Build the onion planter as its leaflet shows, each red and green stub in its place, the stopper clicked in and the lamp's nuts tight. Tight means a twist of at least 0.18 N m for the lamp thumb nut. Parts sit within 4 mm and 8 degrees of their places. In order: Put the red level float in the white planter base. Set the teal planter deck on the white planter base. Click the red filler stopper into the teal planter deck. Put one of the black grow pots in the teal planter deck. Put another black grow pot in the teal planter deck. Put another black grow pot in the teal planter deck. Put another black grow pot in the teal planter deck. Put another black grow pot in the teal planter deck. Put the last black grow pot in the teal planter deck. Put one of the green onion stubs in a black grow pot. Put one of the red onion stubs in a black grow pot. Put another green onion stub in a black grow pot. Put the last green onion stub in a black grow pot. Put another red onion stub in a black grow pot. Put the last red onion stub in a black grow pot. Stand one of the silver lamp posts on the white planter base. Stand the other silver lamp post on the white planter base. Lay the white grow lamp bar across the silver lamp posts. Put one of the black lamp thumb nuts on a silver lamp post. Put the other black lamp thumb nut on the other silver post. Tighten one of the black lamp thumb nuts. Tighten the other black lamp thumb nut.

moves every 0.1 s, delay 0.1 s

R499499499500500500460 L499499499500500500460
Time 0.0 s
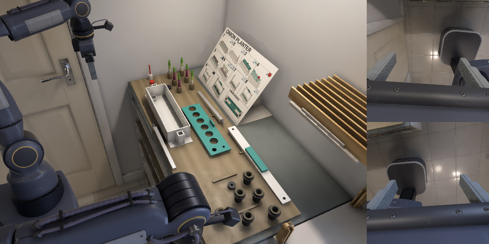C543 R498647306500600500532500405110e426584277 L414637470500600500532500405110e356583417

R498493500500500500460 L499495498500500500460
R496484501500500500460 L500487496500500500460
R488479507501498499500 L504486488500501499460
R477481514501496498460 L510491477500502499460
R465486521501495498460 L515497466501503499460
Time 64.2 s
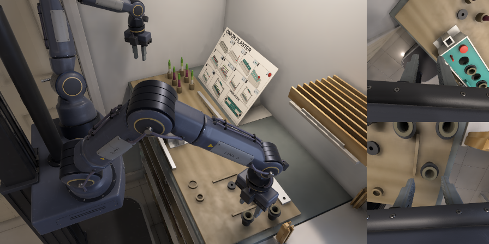C543 R549688358500600500561500421046e483587356 L447661532500600500592500460032e385570496

R499504499
hold
hold
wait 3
R499499501
hold
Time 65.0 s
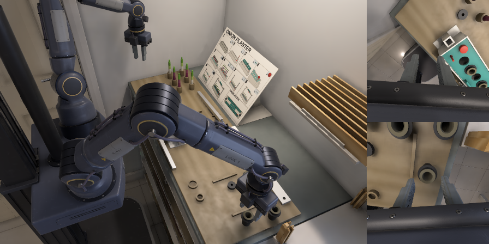C543 R549691358500600500561500421046e484588356 L447661532499600500592500460032e385570496

R499499501
hold
hold
R498507500
R498514499
R499515499
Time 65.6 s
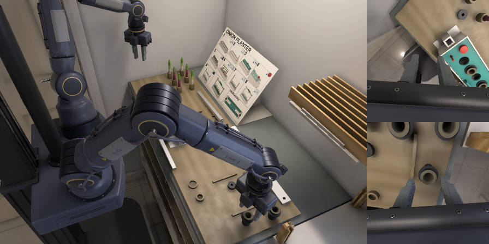C543 R549693358500600500561500421046e485588356 L447661532499600500592500460032e385570496

R500511499
R499509500
R499506500
R499503500
hold
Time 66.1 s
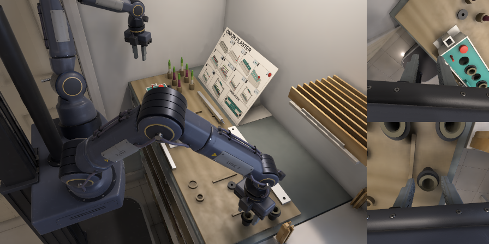C543 R549698358500600500561500421046e487591356 L447661532499600500592500460032e385570496

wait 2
R499499500500499500460
R499499500500499500460
R499499500500500500460
R499499500500500500460
hold
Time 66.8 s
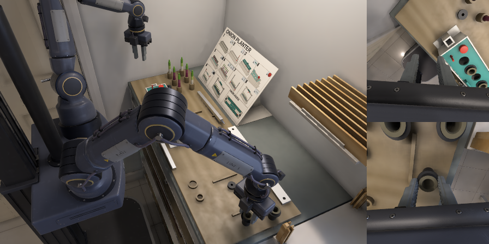C543 R549698358500600500561500421031e488591356 L447661532499600500592500460032e385570496

hold
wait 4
R499489500
R497480503
R491476513500497500500
R483479525500495500500
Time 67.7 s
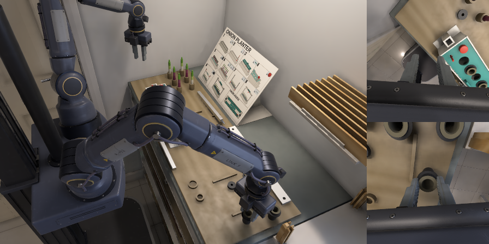C543 R549695359500600500562500421031e486589356 L448661532499600500592500460032e385570496

R477484537500492500500
R473489544500491500500
R471492546500490500500
R470492548500490500500
R471492546500491501500
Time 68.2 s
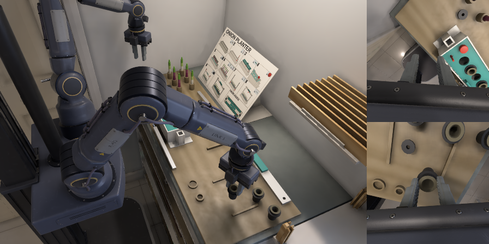C543 R537687378500600500572499431031e477581361 L447661532499600500592500460032e385570496

R470492547500490501500
R471492546500490500500
R470491547500490500500
R471492546501490500500
R470492548501490500500
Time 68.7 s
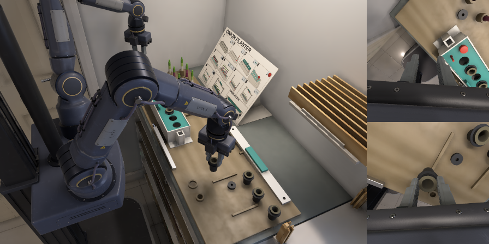C543 R523683402500600499583499444031e471576368 L447661532499600500592500460032e385570496

R471492547500490500500
R470492547500490501500
R471492546500491501500
R470492547501490500500
R471492547501490500500
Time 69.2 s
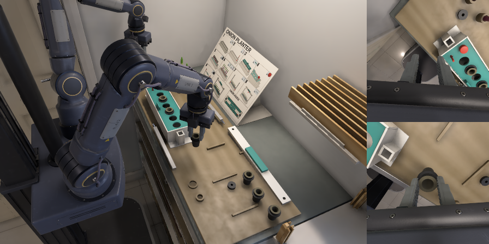C543 R508679428500600499592500460031e469575377 L447661532499600500592500460032e385570496

R471492546500490500500
R471492546500490500500e494502529
R472492545500490500500
R474494542501491500500
R476497537501492500500
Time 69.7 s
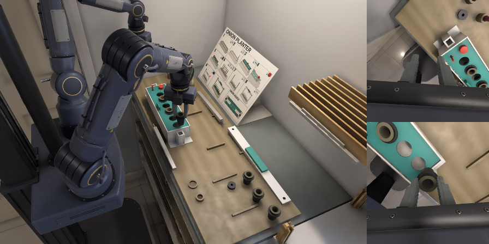C543 R494675452500600499597500477031e467576391 L447661532499600500592500460032e386570496

R484505524501495500500
R491511512
R497512504500499500500
R499509500
hold
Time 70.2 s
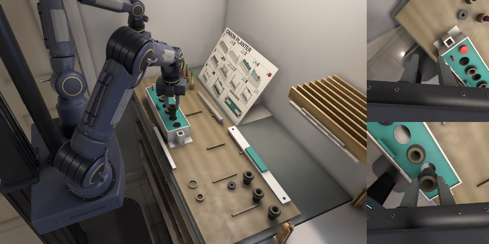C543 R486678465500600499599500485031e466579401 L447661532499600500592500460032e386570496

hold
R500499499
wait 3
R500500498
R500500497
hold
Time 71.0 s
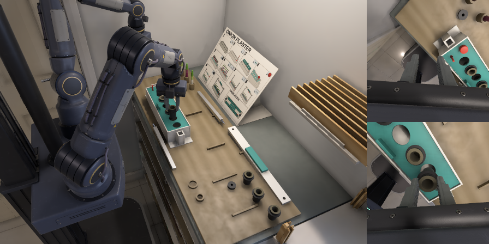C543 R487680465500600499599500486031e467580401 L447661532500600500592500460032e385570496

hold
hold
R499506499501500501500
R499513499
R499518499
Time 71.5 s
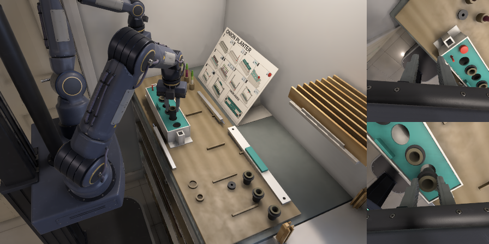C543 R487682464499600500599501486031e467580401 L447661532500600500592500460032e386570496

R499518499
R499515499
R500511499
R500509498
R500507498
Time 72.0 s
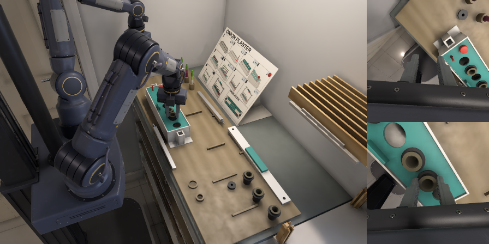C543 R486690465499600500599501486031e469583405 L447661532500600500592500460032e385570496

R499503499
hold
hold
R500500499500500500514
R500500499500500500507
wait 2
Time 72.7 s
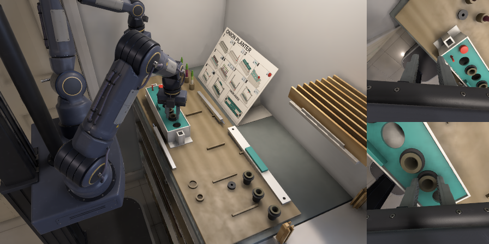C543 R487691465499600500599501486031e470583405 L447661532500600500592500460032e386570496

hold
R499499498
R499494498
R499484499
R503478496
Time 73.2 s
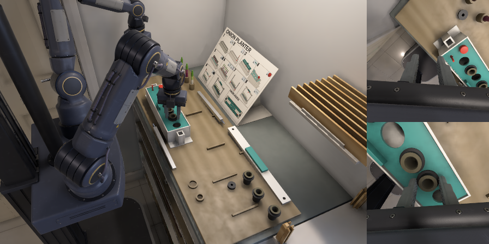C543 R486691464499600500599501486038e469583405 L447661532500600500592500460032e385570496

R508478489
R517485478500502500500
R526493468500503500500
R532499461500503500508
R534500458500503500500
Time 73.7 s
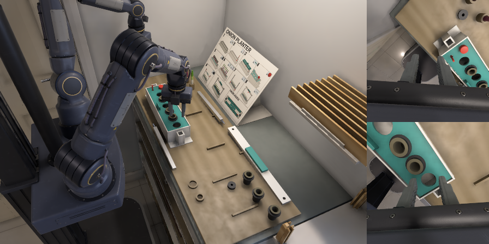C543 R493682457499600500599501483038e470579396 L447661532500600500592500460032e386570496

R536501456500503500500
R536501455500503500500
R535500457500503500500
R535500457500503499500
R535501457500503499500
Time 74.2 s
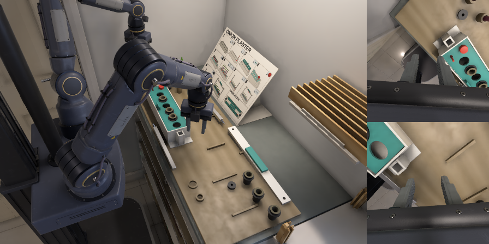C543 R512683434499600501598501478046e474579382 L447661532500600500592500460032e386570496

R536500457500503500500
R536500457499503500500
R535501457499503500500
R535501456500503499500
R535501458500503499500
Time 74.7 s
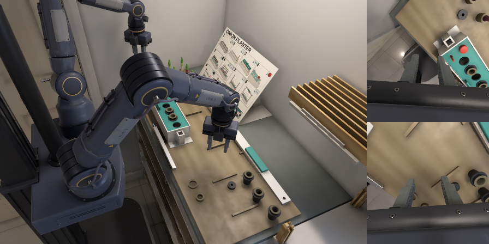C543 R530683412499600500596501473046e479581372 L447661532500600500592500460032e385570496

R536500457500503499500
R536500457500503500500
R535500457500503500500
R536501456499503500500
R535501458499503499500
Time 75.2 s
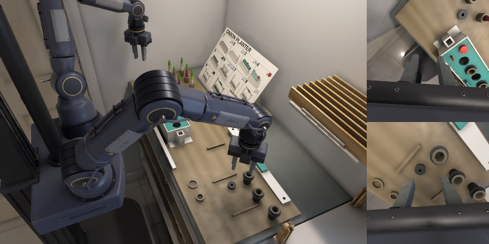C543 R549684389499600500595501468046e485587364 L447661532500600500592500460032e385570496

R536500457500503499500
R534501459500503499500
R531503462500503500500
R523507472
R514512483500501499500
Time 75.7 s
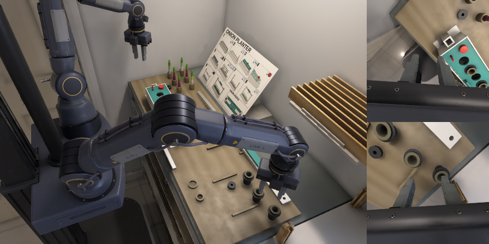C543 R567685368499600500593501463046e495598359 L447661532500600500592500460032e385570496

R506514492
R501511497
R499506499
R499502500
hold
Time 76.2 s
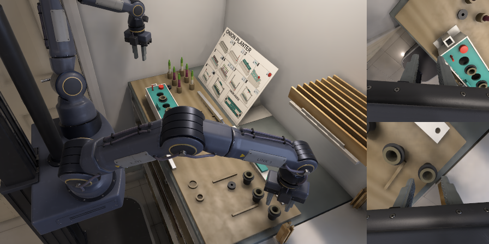C543 R571691363500600500593500462046e498604358 L447661532499600500592500460032e385570496

hold
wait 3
R498499501
hold
hold
hold
